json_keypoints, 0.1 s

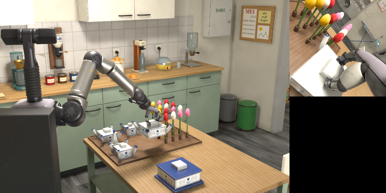R 362 -527 179, 0 0 -100, 48 -87 0, 40, tips 13 13 105, 20 66 105, 5 66 105, -9 35 48. Base. Camera -1342 -463 833, 96 -1 -28, -2 -100 -1
{"arm": {"points": [362.4, -526.6, 298.6, 347.7, -500.2, 178.7, 376.9, -552.8, 178.6], "thumb": [12.8, 13.4, 104.6], "index": [19.9, 66.0, 105.3], "middle": [4.8, 66.2, 105.0], "ring": [-8.6, 35.1, 47.6]}, "base": [0.0, 0.0, 0.000]}

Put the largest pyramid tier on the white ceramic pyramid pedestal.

{"arm": {"points": [288.4, -559.2, 308.8, 277.3, -539.0, 188.9, 298.6, -579.0, 188.7], "thumb": [14.9, 41.4, 96.5], "index": [18.7, 50.6, 102.4], "middle": [4.8, 52.6, 101.2], "ring": [-8.6, 34.7, 48.1]}, "base": [0.0, 0.0, 0.001]}
